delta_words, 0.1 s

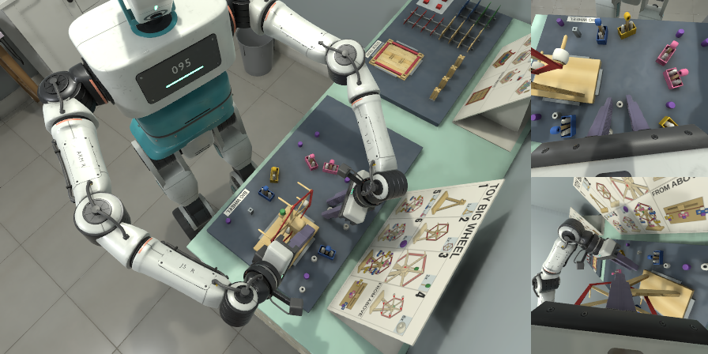R 59 786 262, 54 50 68, -31 87 -39, 0. L 136 935 381, -39 91 17, 40 0 92, 32. Base. Camera 972, -4 89 46, 100 5 0

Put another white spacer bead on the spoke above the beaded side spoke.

R open 1 L right 0 tipaway 0 close 32 B500500500
